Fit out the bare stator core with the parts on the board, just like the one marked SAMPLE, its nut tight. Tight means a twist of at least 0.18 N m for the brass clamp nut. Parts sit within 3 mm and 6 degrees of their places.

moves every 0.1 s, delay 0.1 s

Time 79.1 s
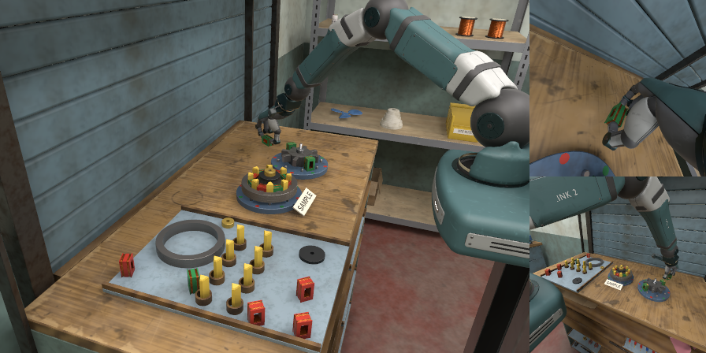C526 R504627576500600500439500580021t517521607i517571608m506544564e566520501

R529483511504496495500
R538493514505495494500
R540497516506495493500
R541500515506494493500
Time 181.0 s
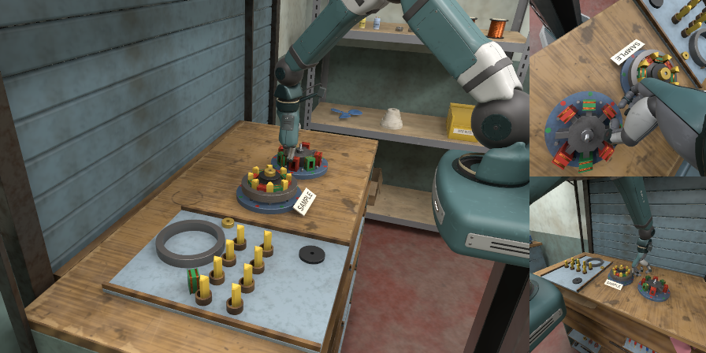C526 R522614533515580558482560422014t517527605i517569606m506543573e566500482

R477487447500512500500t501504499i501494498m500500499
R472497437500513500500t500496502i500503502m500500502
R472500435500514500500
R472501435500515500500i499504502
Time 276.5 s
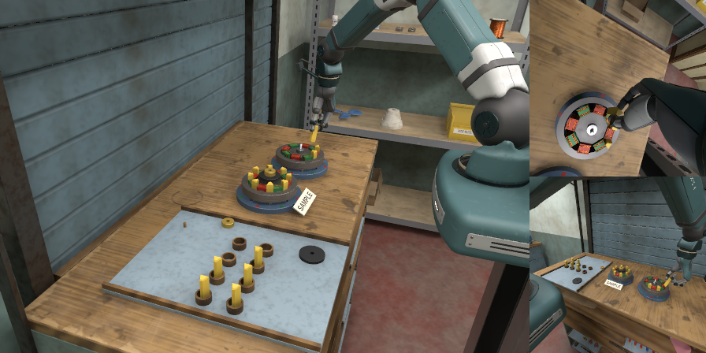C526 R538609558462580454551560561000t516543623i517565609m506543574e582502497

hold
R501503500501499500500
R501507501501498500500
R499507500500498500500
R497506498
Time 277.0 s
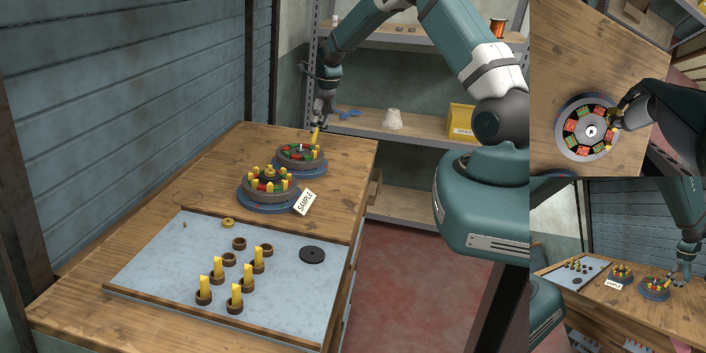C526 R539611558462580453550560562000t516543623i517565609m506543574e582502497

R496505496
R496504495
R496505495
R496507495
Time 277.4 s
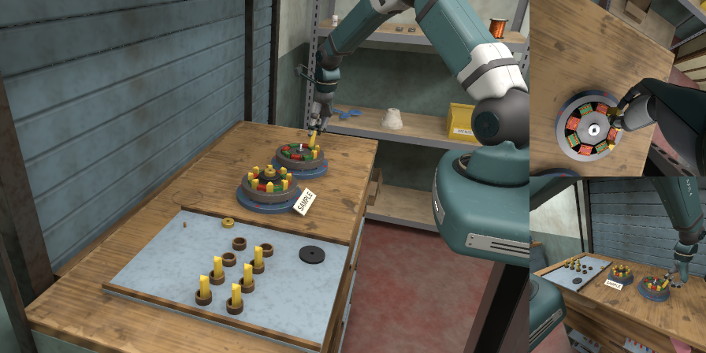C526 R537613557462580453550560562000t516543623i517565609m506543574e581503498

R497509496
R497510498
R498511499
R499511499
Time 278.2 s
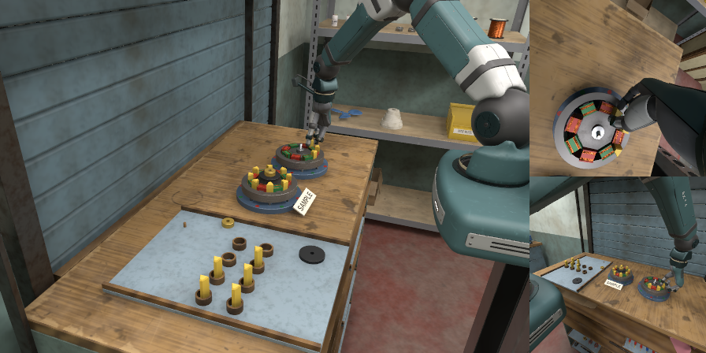C526 R536620555462580453550560562000t516543623i517565608m506543574e579506499

Rt515512495
hold
Rt512489501i500499500
Rt506479502i500502500
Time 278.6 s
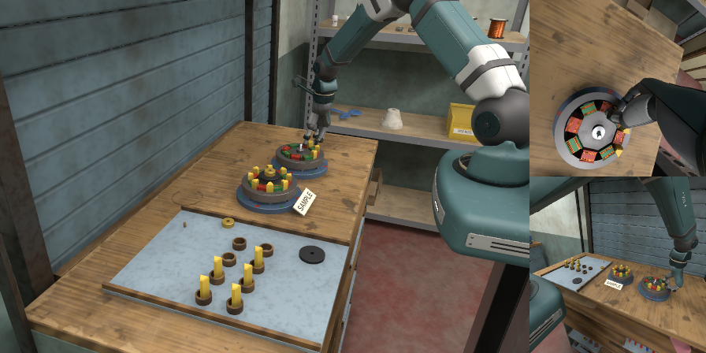C526 R536620555462580453550560562000t529548621i518563608m506543574e579506499

R499501499t499480502
Rt490481501
Rt489493501
Rt492498501
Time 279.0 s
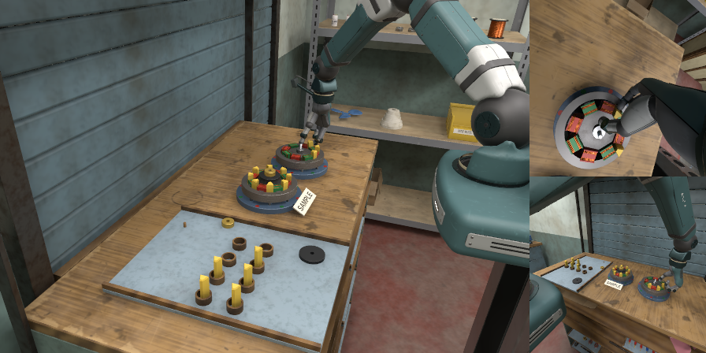C526 R535620555462580453550560562014t527525623i518565608m506543574e579506499

Rt496502501
hold
Rt499501500
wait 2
R502499502t497491495
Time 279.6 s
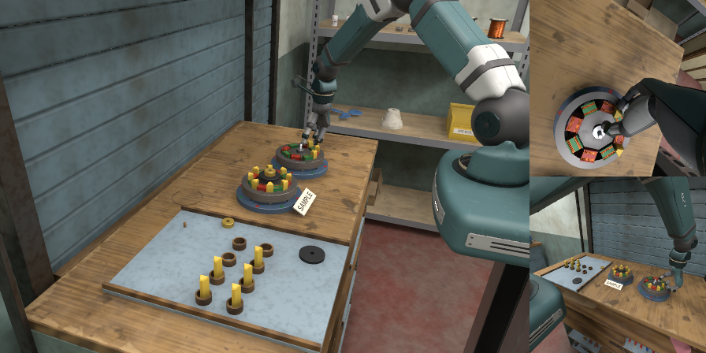C526 R535620555462580453550560562013t521526624i518565608m506543574e579506499

R504495504t496491486
R504484504t495492484
R502474499t497498487
R495474480500498500500t499504494
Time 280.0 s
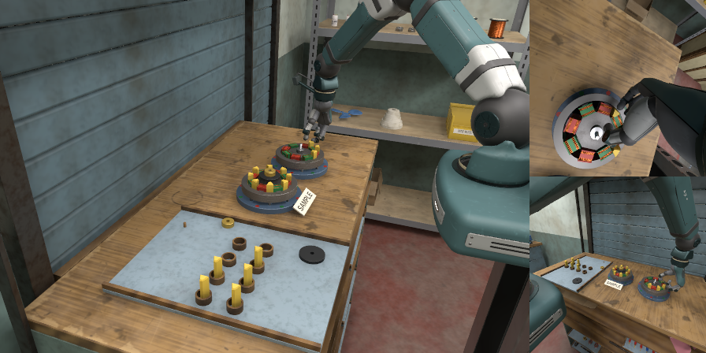C526 R537617556462580453550560562020t518519613i518565608m506543574e580505499

R488480460500496500500t501514498
R484489445500495500500
R483496437499495500500t501510499
R482499435499495500500t500500498i501494498m500500499
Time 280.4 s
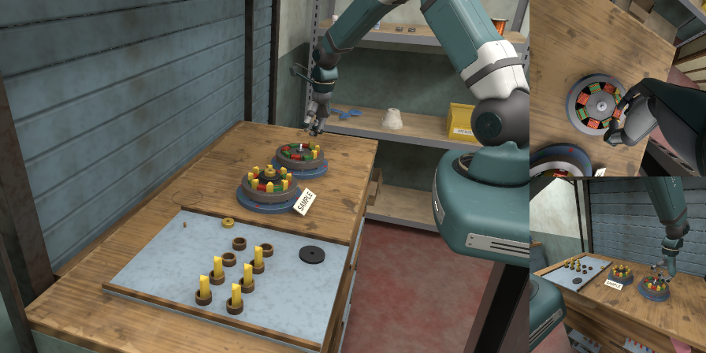C526 R533609542464580452547560565011t517528607i518565608m506543574e580495488

R481500435499494500500t500498500i500495500m499500500
R481500435500494500500t500499500m499500500
R482500435500494500500t500502501i500499501m500500501
R482500434499494499500t500504500
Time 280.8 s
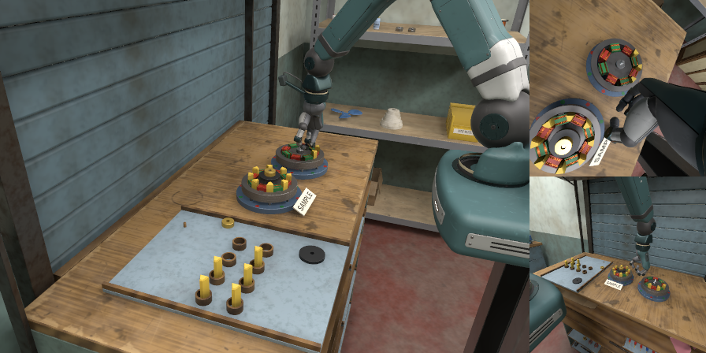C526 R525609514468580449541560569007t518530606i518561608m506543574e578488474

R481500434499495499500t500506497i501493497m501500499
R481500434500495500500t500503500i500499500m500501500
R481500435500494500500t501503498i501496498m500500499
R481500435500494500500t500499501i499503501m500500501
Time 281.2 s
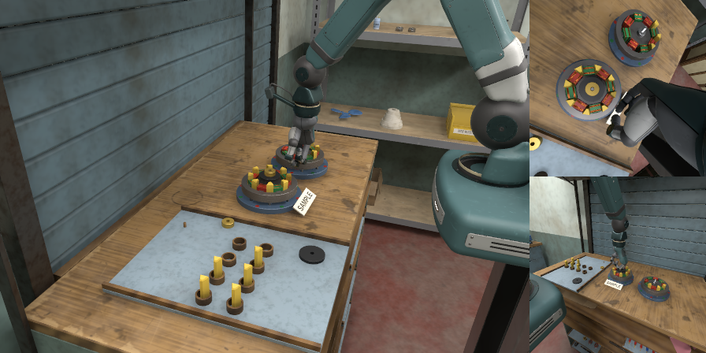C526 R518609485472580447536560571000t518535605i519557607m506543574e576484462

R480500435500494500500
R481500434500494500500i499503501
R481500435500495500500
R481500434500495500500
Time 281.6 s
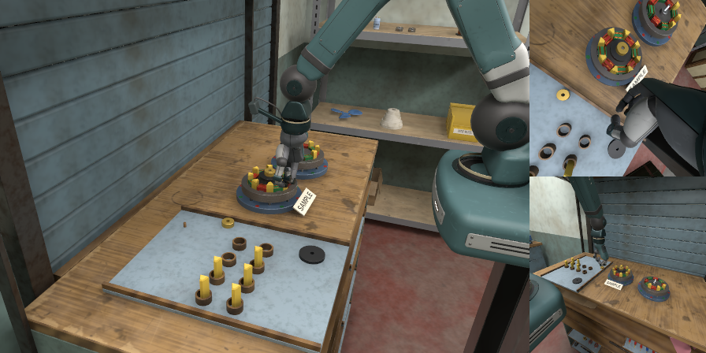C526 R510609457477580444530560574002t518534606i518559607m507543574e573483450

R481501436500494500500
R483502441500495500500
R486506451500496500500
R491511470500497500500
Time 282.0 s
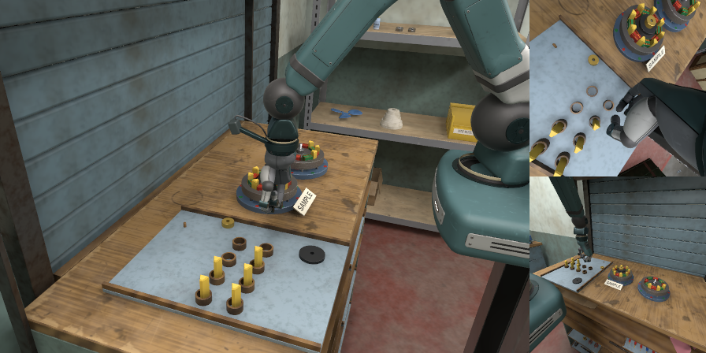C526 R503609430482580443524560576003t518534606i518560608m507543574e569485439

R495515487
R498511497
hold
hold
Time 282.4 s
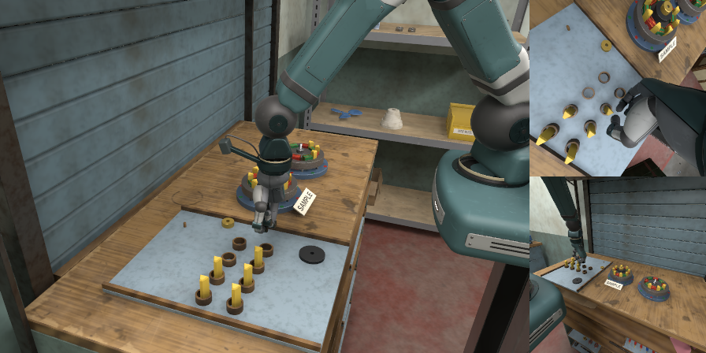C526 R501614422484580442522560577003t518534606i518560608m507543574e564488435

hold
Rt500503509
hold
Rt499501509
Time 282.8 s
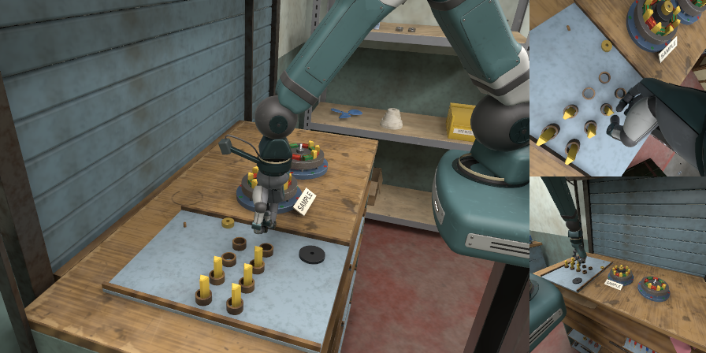C526 R501614422483580442522560577002t518535611i518560608m507543574e564488435

Rt499498507
Rt499496506
Rt499496505
Rt499496503
Rt499497502
Rt499497502
hold
Rt499498501
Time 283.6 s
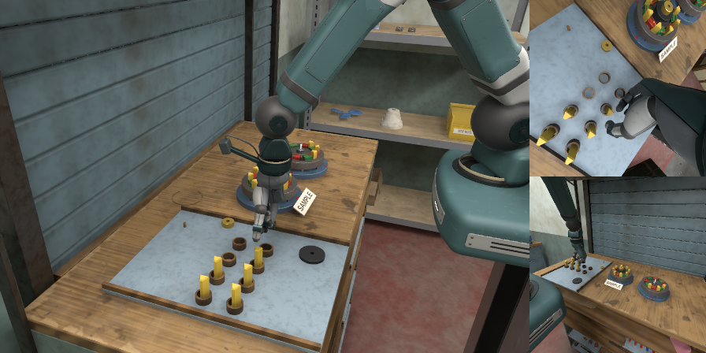C526 R501614422483580442522560577009t515528623i518560608m507543574e564488435

Rt500498501
R500501500
R499507499500501500500
R499514498500502500500
R499519499500503500500
R499520499
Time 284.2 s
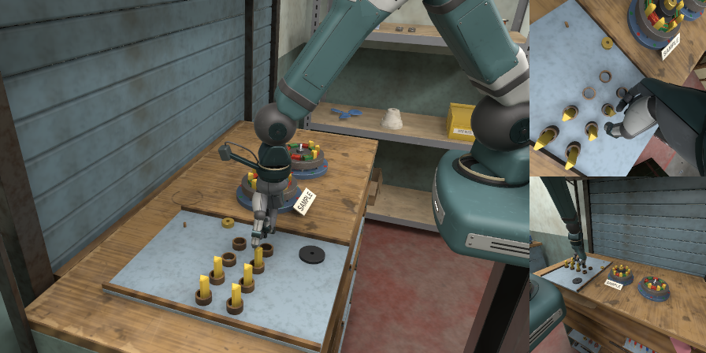C526 R500618422482580443524560576010t516527624i518560608m507543574e562490435

R500516498
R499510497
hold
hold
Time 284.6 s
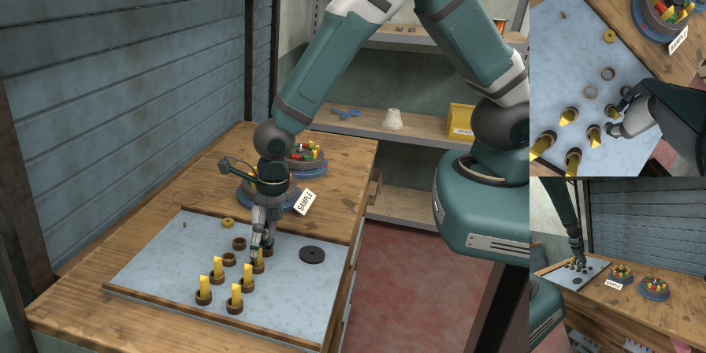C526 R500624421482580443524560576010t516527624i518560608m507543574e558493434

R501500500
hold
R500500500t500489500
Rt500505500
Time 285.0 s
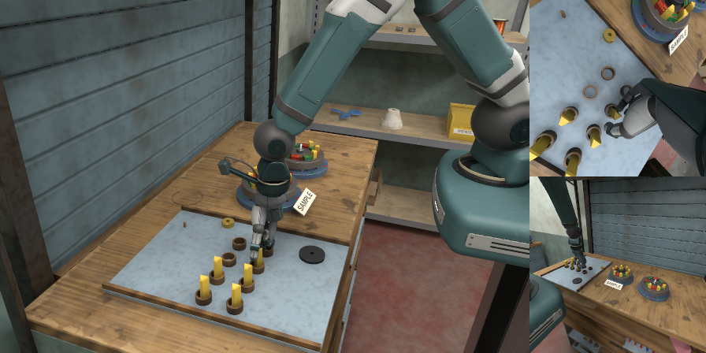C526 R500624421482580443524560576010t516526624i518560608m507543574e558493434

Rt500518498
hold
hold
Rt501511498
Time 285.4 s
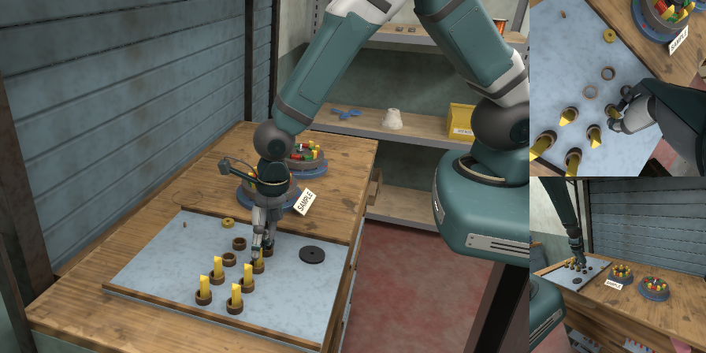C526 R500624421481580443524560576000t515537623i518561608m507543574e558493434

Rt502518494
Rt503520492
Rt504520492
hold
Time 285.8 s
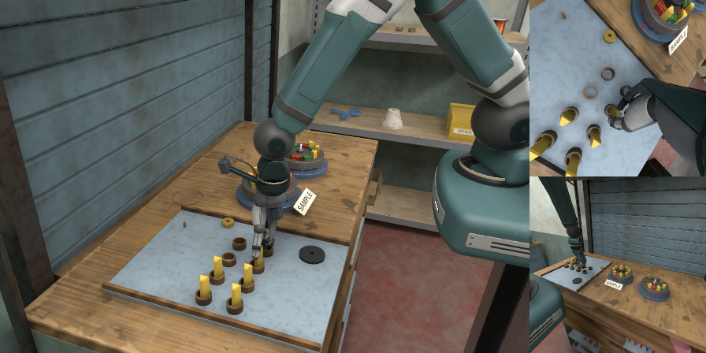C526 R500624421481580443524560576000t515541623i518563608m507543574e558493434

hold
R500498500
R500492500
R500481499
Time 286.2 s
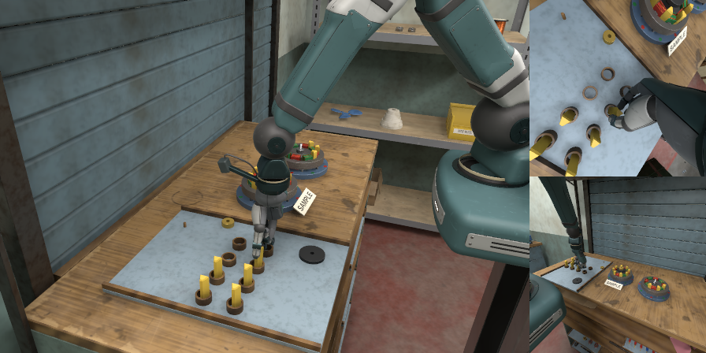C526 R500623421482580443524560576000t516544622i517566609m507543574e558493434

R501470500
R501460505
R502456513500499500500
R506468534500497500500
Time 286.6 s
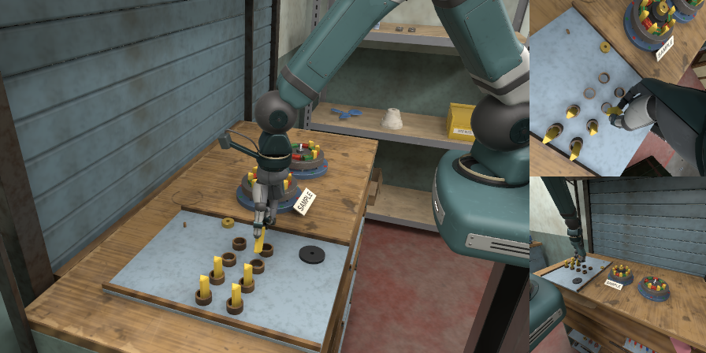C526 R500609422481580443524560576000t516545622i517567610m507543574e566487435

R511485554500496500500
R513496565500495499500
R513500567500494499500
R513501567500494500500
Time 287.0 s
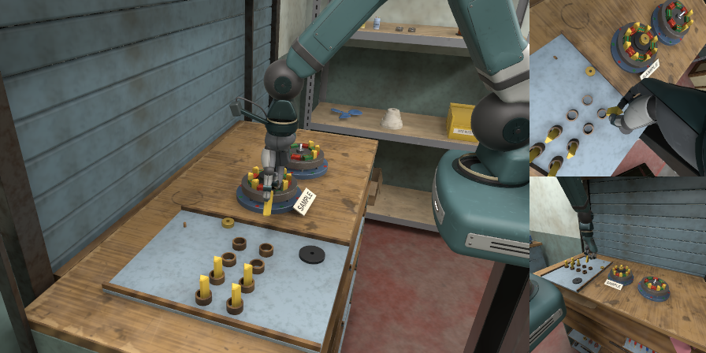C526 R505603445485580442520560577000t516545622i517567610m507543574e574482444

R514501567500495500500
R514500567500495500500
R513501567500494500500
R513501567500494500500
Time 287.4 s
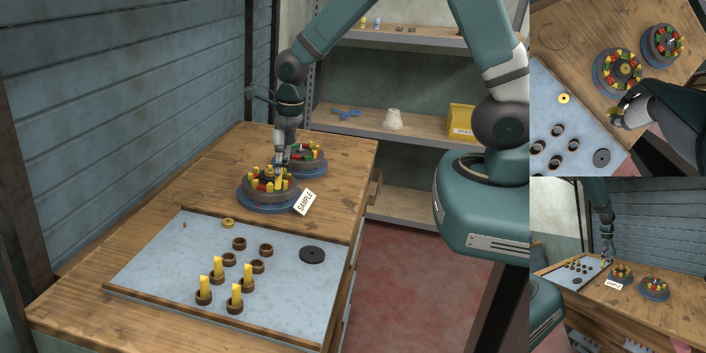C526 R510602473490580441513560579000t516545622i517567610m507543574e575483455

R513501568500495500500
R513501568500495501500
R513501567500494501500
R513501568500494500500
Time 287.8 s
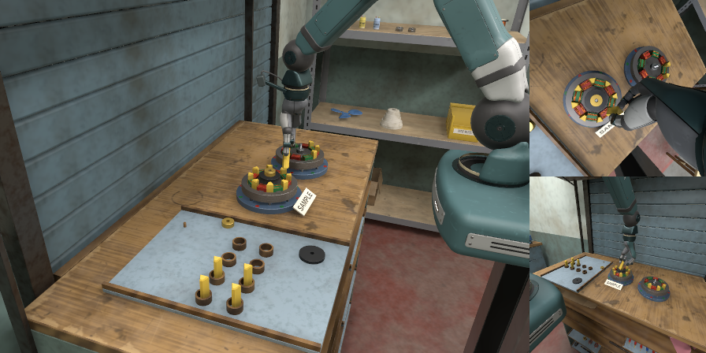C526 R516602502495580440507560579000t516545622i517567610m507543574e575486467

R513501568500495500500
R513501567500495501500
R513501567501494501500
R513501567501494501500
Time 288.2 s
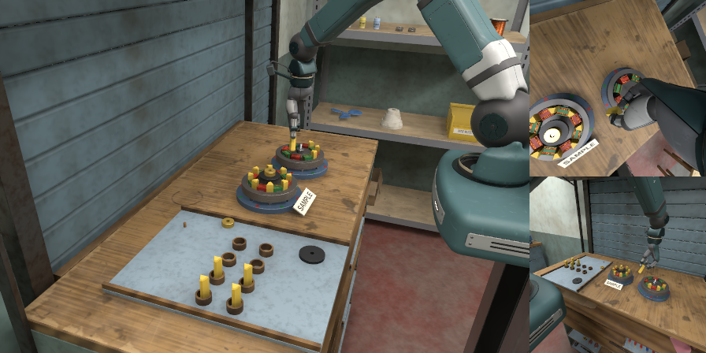C526 R522602531500580440501560580000t516545622i517567610m507543574e575494482

R513502566500495500500
R512505559500496500500
R510509548500496500500
R506514529
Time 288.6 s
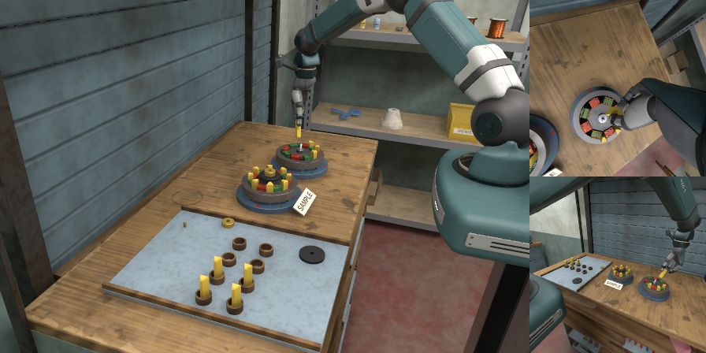C526 R527604557504579439495561579000t516545622i517568610m507543574e575506497

R502517512501499501500
R500511502
hold
R499500500
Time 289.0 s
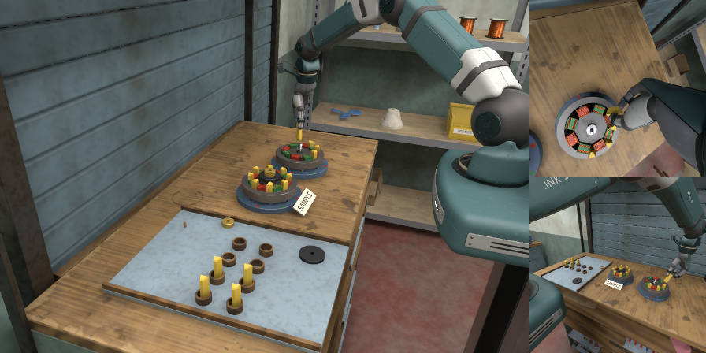C526 R528609562505580440493560579000t516545622i517568610m507543574e574513502

hold
R500500500500500500500
hold
R500500500
hold
R500501500
R500504501
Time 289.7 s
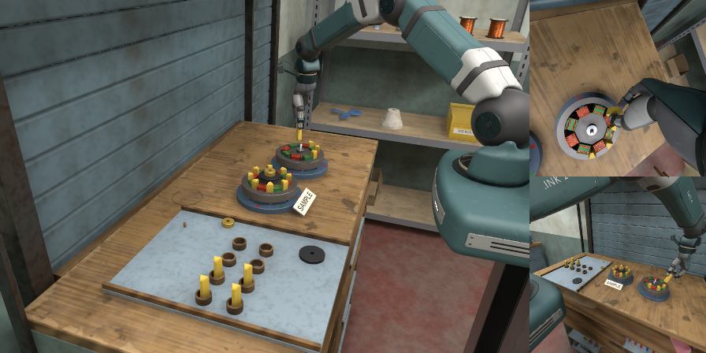C526 R528609562505580440493560580000t516545622i517568610m507543574e574513502

R500507501500499500500
R500507499
R500506497
R500504494
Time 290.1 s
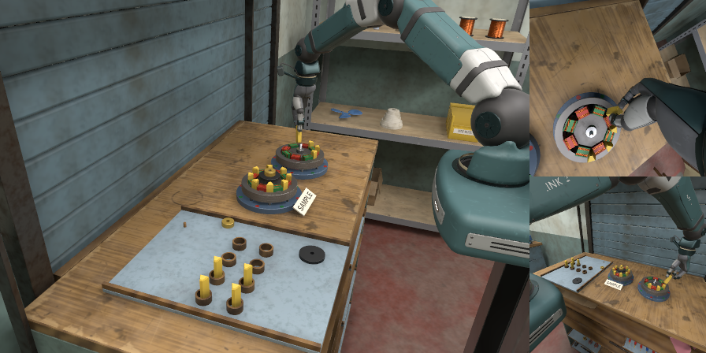C526 R528611562506580440493560579000t516545622i517568610m507543574e574515503

R500504492
R501504492
R501505492
R501508494
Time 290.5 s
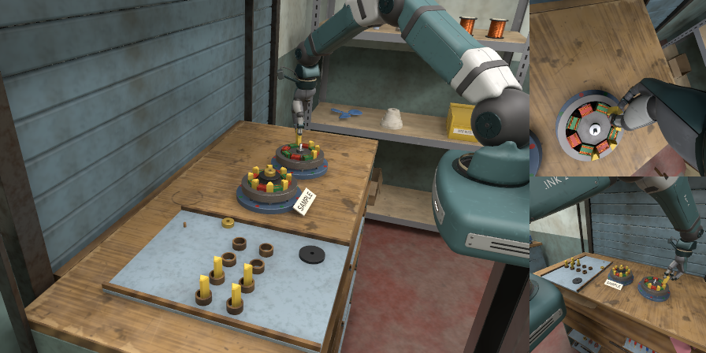C526 R528613560506580440492560580000t516545622i517567609m507543574e574513502

R500511496
R500513497
R500513498
R501511497
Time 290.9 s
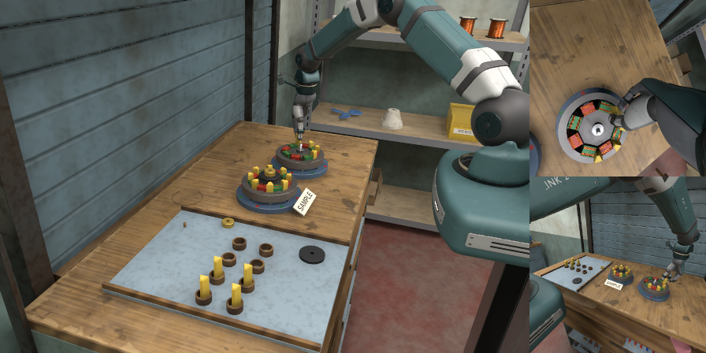C526 R528617558505580440492560580000t516544623i517566608m507543574e573514502

R501509497
R501505497
hold
Rt512514493
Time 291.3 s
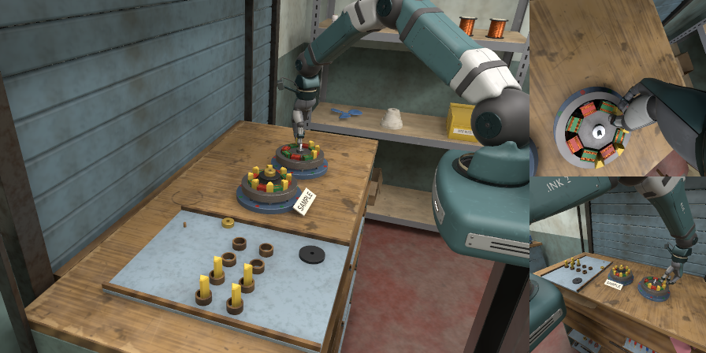C526 R528620558505580441492560580000t516544623i517566608m507543574e573515502

Rt515514493
Rt512488503i500499500
Rt510476502
Rt503474504i500501499
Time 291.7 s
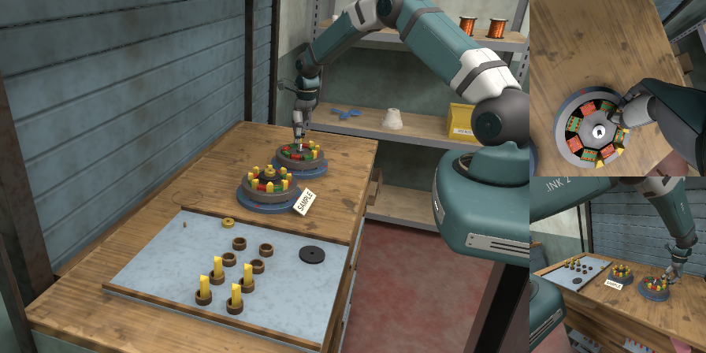C526 R528620558505580441492560580000t529548621i517565608m507543574e573515502

Rt494478501
R500501499t490492500
Rt490499500
Rt494503500
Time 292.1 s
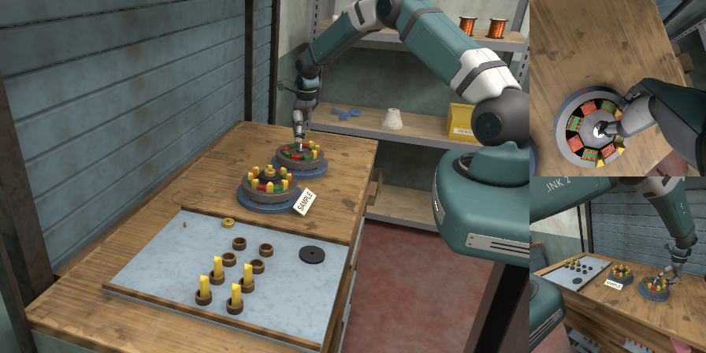C526 R529620557505580440493560580021t526519625i517566607m507543574e573515502

hold
Rt499502500
hold
hold
R500499503t498494495i500501500
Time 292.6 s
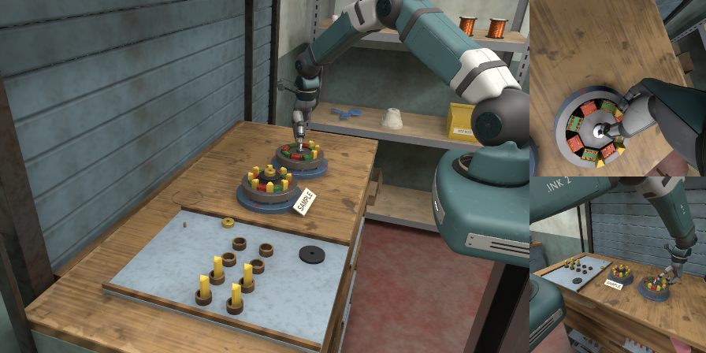C526 R529620557506580440493560580017t520523625i517566607m507543574e573515502

R500495506t497494486
R500484506t496494483
R499474500t497498486
R493474480500501500500t499504493
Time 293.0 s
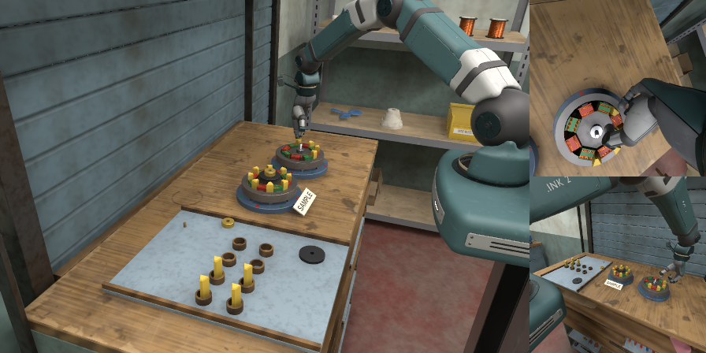C526 R528616559505580440493560580022t517518611i517567607m507543574e573515503

R487480460500503500500t500508497
R482489445500504500500t501512499
R480496438500505500500t501512500
R479499436499505500500t501506500
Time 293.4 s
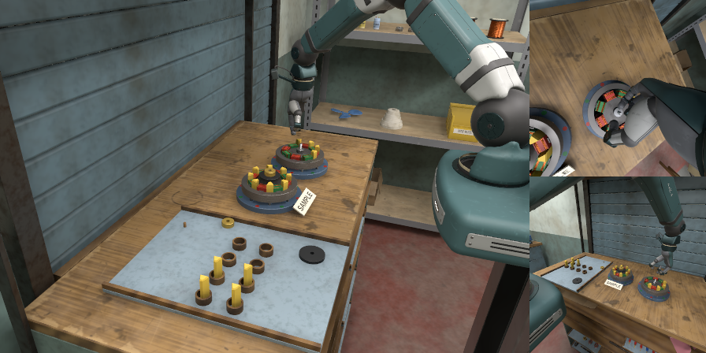C526 R523609541503580440496560580014t517527606i517567607m507543574e573503493

R479500436499505499500t500500498i501494498m500500498
R479500436499505499500t500497500i500496501m499500500
R479500436500504500500t500499500i500496501
R480500436500504500500t500502501i500497501m500500501
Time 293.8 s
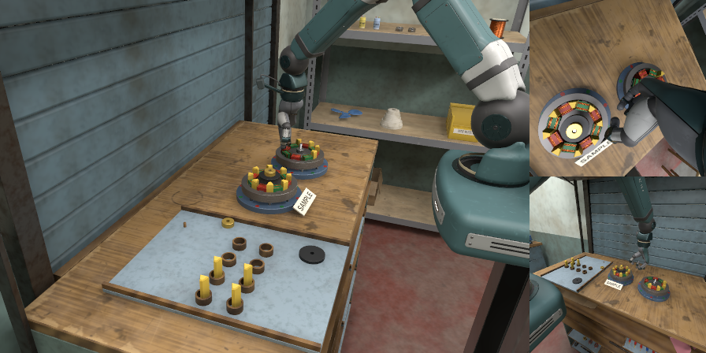C526 R514609513498580440502560580009t517529606i518564607m506543574e570495479

R480500435500505500500t500504500i500496500
R479500435500505500500t500504500
R478499436500505500500t501507497i501493497m500500499
R479500436500505499500t500502500i500499500m500501500
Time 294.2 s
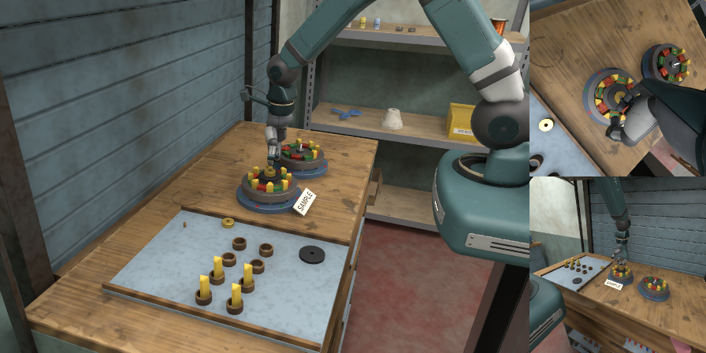C526 R505609486494580440507560580004t517533606i518560608m506543574e568490465

R479500436500505500500t501503498i501495498m500500499
R479500436500505500500t500498501i500503501m500500501
R479500436500504500500
R478500436500504500500i499503501
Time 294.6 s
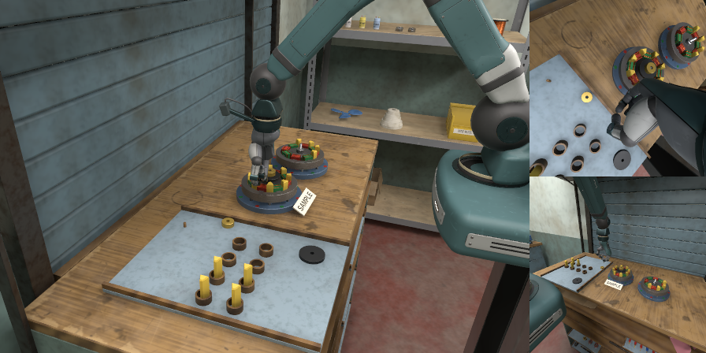C526 R496609458490580441513560579000t518535605i519558607m506543574e565489453

R478500436500505500500
R478499436500505500500t500500501
R479500436500505500500
R481503443500504500500
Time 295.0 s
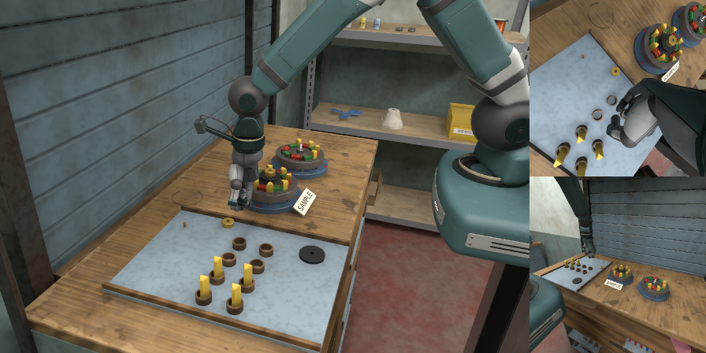C526 R487609430486580442519560578002t518534606i518560607m506543574e560491441

R484506453500503500500
R489511471
R495515488500501501500
R499511497
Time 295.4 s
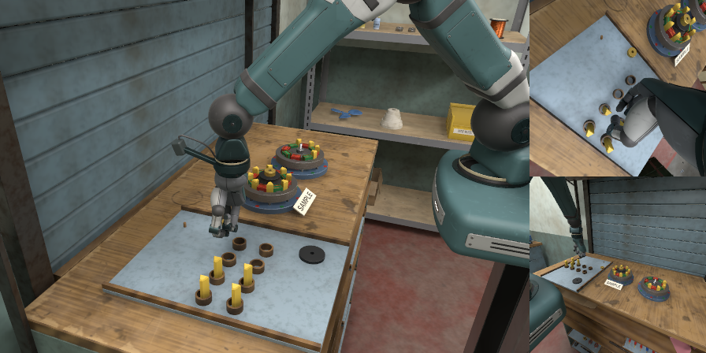C526 R482613413484580442522560577002t518534607i518560607m506543574e555496431

hold
hold
hold
Rt500497508
Rt499502509
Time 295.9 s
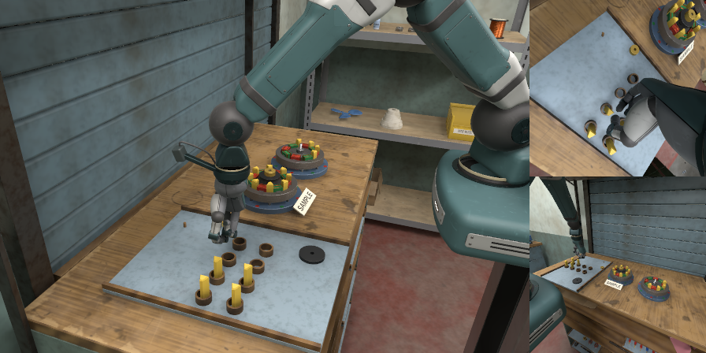C526 R482614413483580442522560577002t518534607i518560607m506543574e554497431

Rt499501509
Rt499501506
Rt499498505
Rt499497504
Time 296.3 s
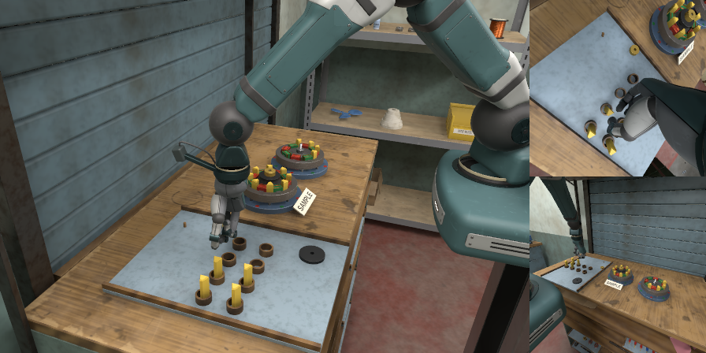C526 R482614413483580442522560577003t517533618i518560607m506543574e554497431

Rt499497504
Rt499497503
hold
Rt500497502
hold
Rt500498501
R499501500t499498501
R499507500500498500500
R499514499500496500500
R499519499500496500500
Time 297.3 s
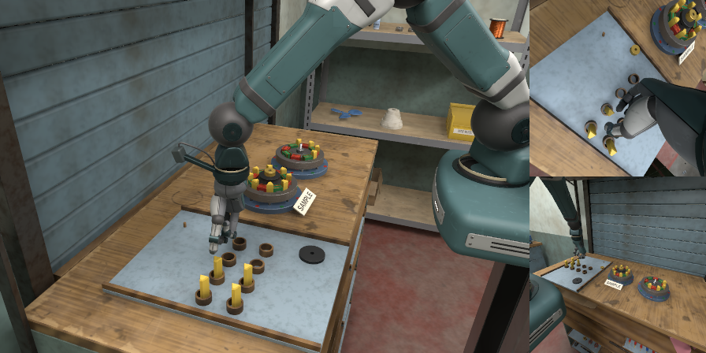C526 R481615413484580442521560577010t515526624i518560607m506543574e553498431

R499520499500497500500
R500515499
R500509498
R500504498
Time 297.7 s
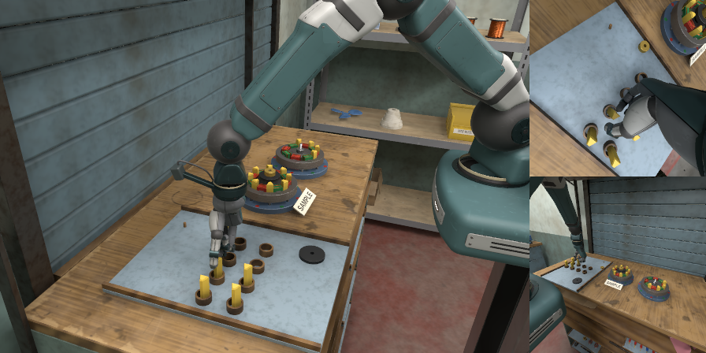C526 R481623412487580441518560578010t515526624i518560607m506543574e549502430

hold
hold
hold
Rt500495500
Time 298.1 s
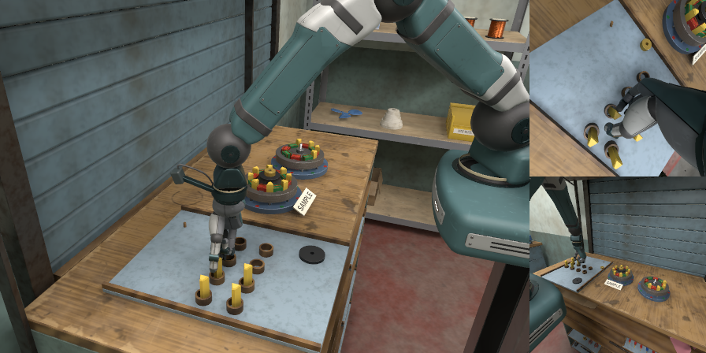C526 R481624412486580441518560578011t515526624i518560607m506543574e549503430

Rt501512499
Rt501518498
hold
Rt501510499
Rt501513496
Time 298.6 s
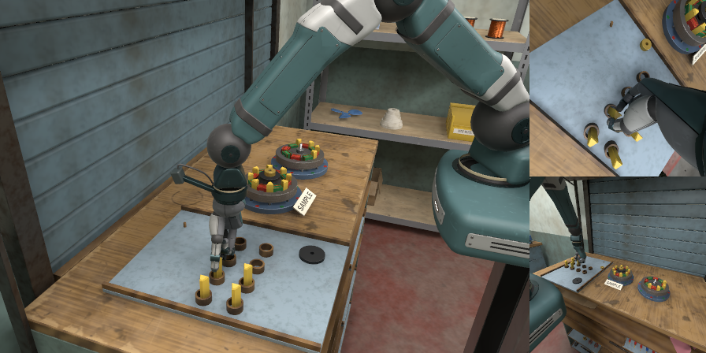C526 R481624412486580441518560578000t515537624i518560608m506543574e549503430

R500501500t502516494
Rt502516494
Rt503514495
hold
